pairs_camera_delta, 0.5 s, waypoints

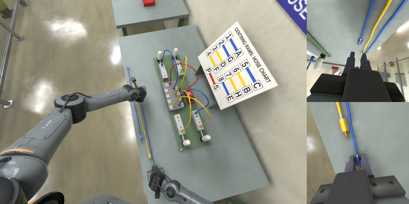R 13 426 839, -3 23 97, 97 -21 8, 20. L -109 -96 975, -14 -27 95, -97 21 -8, 20. Base. Camera 952, 0 -36 -93

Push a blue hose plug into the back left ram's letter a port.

R: position x=-7 y=-45 z=-42 rotation rx=-31.1 ry=+6.6 rz=-2.4 | L: position x=+6 y=+29 z=-11
